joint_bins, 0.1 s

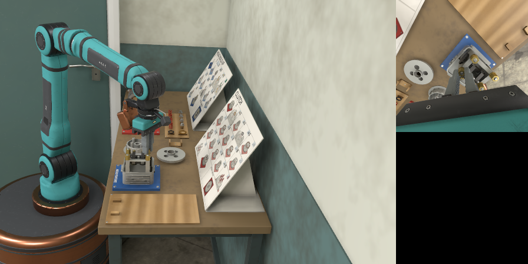R joints 55 1 97 0 81 168, 411 -502 116, 0 0 -100, -68 -73 1, 13. Camera 265 -1710 776, 23 87 -44, 97 -22 7

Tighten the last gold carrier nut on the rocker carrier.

128 128 128 128 128 128 65
